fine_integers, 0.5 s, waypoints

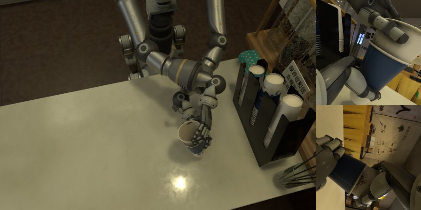R 790 -85 215, 23 -84 -49, 97 14 21, 75, tips 12 -4 105, 18 85 105, 3 84 105, -11 79 102, -23 80 90. L 812 -53 113, 87 -36 -33, -47 -82 -34, 63, tips 13 -1 104, 18 -76 105, 3 -76 105, -11 -74 102, -23 -72 92. Camera 1062 -298 1156, -40 12 -91, 24 97 2
78953,-8504,21548,15025,15322,-6404,7539,1204,-374,10483,1774,8465,10529,326,8385,10507,-1059,7859,10179,-2317,7959,8999,81231,-5275,11345,23667,-9481,18050,6279,1267,-52,10434,1760,-7576,10522,339,-7608,10527,-1063,-7409,10192,-2314,-7237,9152

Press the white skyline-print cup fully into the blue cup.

79134,-8270,20880,15026,15350,-6392,8003,1219,-681,10430,1780,8742,10486,318,8732,10502,-1069,8227,10183,-2312,8252,8851,81233,-5276,11340,23661,-9473,18048,4878,1336,-637,10482,1762,-7296,10542,337,-7524,10526,-1059,-7281,10192,-2322,-7239,9150
